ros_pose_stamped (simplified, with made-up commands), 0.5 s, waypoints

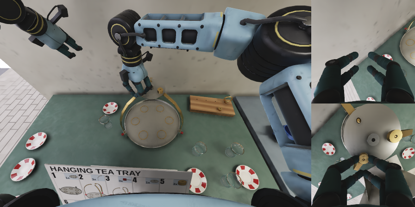R 444 70 300, 0 -1 -100, -59 -81 1, 16, tips 19 -15 130, 19 18 131, -19 5 127, -19 -5 127. L 579 327 409, 64 0 -77, -54 -71 -45, 21, tips 19 18 131, 19 -18 131, -19 -18 131, -19 18 131. Base. Head 0 52. Camera 129 2 632, 61 0 -79, 0 -100 0
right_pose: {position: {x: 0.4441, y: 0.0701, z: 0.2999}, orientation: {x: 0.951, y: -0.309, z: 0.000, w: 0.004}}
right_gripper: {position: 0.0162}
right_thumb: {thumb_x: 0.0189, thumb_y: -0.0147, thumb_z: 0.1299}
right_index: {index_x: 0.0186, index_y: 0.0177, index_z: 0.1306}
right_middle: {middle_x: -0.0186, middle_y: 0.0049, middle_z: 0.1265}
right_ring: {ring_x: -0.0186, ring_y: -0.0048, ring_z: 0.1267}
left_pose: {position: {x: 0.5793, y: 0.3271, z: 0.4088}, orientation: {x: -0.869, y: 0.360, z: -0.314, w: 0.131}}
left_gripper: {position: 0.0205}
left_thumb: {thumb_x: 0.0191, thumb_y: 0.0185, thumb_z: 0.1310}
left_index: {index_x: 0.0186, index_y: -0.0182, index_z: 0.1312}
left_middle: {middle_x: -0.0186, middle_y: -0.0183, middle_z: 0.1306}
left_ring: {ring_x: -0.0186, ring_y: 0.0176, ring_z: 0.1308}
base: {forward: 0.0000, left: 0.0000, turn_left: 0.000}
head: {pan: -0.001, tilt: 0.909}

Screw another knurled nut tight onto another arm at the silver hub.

right_pose: {position: {x: 0.4499, y: 0.0760, z: 0.3002}, orientation: {x: 0.857, y: -0.516, z: 0.002, w: 0.002}}
right_gripper: {position: 0.0012}
right_thumb: {thumb_x: 0.0189, thumb_y: 0.0102, thumb_z: 0.1165}
right_index: {index_x: 0.0186, index_y: -0.0212, index_z: 0.1066}
right_middle: {middle_x: -0.0186, middle_y: -0.0209, middle_z: 0.1083}
right_ring: {ring_x: -0.0186, ring_y: 0.0206, ring_z: 0.1082}
left_pose: {position: {x: 0.5793, y: 0.3273, z: 0.4087}, orientation: {x: -0.869, y: 0.360, z: -0.315, w: 0.131}}
left_gripper: {position: 0.0207}
left_thumb: {thumb_x: 0.0191, thumb_y: 0.0186, thumb_z: 0.1311}
left_index: {index_x: 0.0186, index_y: -0.0189, index_z: 0.1313}
left_middle: {middle_x: -0.0186, middle_y: -0.0189, middle_z: 0.1306}
left_ring: {ring_x: -0.0186, ring_y: 0.0176, ring_z: 0.1309}
